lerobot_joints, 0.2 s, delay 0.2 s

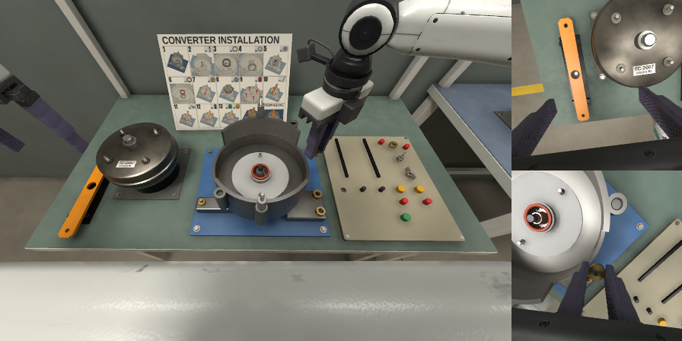R joints 101 38 -98 107 98 -86 34, 432 -146 154, -1 0 -100, 56 -83 0, 24. L joints 76 77 -58 104 92 -109 25, 399 435 213, 0 0 -100, -1 -100 0, 128. Torso joints 335. Base. Head 0 57. Camera 140 0 517, 54 0 -84, 0 -100 0
{"right_j1.pos": 100.6, "right_j2.pos": 37.9, "right_j3.pos": -98.0, "right_j4.pos": 106.6, "right_j5.pos": 98.0, "right_j6.pos": -86.4, "right_j7.pos": 34.1, "right_grip.pos": 19, "left_j1.pos": 76.2, "left_j2.pos": 77.5, "left_j3.pos": -58.1, "left_j4.pos": 103.6, "left_j5.pos": 91.5, "left_j6.pos": -108.5, "left_j7.pos": 25.0, "left_grip.pos": 100, "t1.pos": 335.5, "forward.pos": 0.0, "left.pos": 0.0, "turn_left.pos": 0.0, "pan.pos": -0.1, "tilt.pos": 57.3}

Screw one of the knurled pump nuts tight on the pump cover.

{"right_j1.pos": 97.6, "right_j2.pos": 20.1, "right_j3.pos": -96.5, "right_j4.pos": 90.9, "right_j5.pos": 97.1, "right_j6.pos": -85.9, "right_j7.pos": 26.9, "right_grip.pos": 12, "left_j1.pos": 76.2, "left_j2.pos": 77.5, "left_j3.pos": -58.0, "left_j4.pos": 103.5, "left_j5.pos": 91.6, "left_j6.pos": -108.6, "left_j7.pos": 25.0, "left_grip.pos": 100, "t1.pos": 334.7, "forward.pos": 0.2, "left.pos": 0.0, "turn_left.pos": 0.0, "pan.pos": 0.0, "tilt.pos": 57.3}
